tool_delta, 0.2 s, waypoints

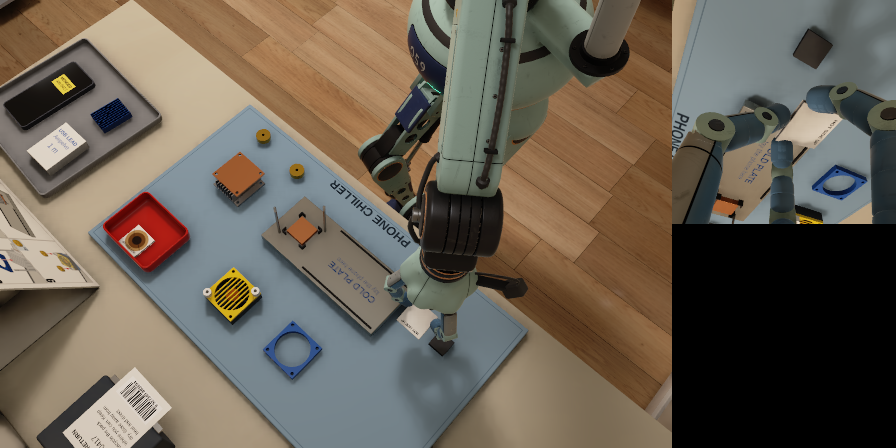R 121 807 291, 0 100 0, -69 0 -72, 23, tips 0 -4 144, 25 12 145, -24 12 145. Base. Camera 888, -1 89 46, 100 1 0

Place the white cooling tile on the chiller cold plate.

R452502479500500500486t500500500i489498496m511498496 B500500500
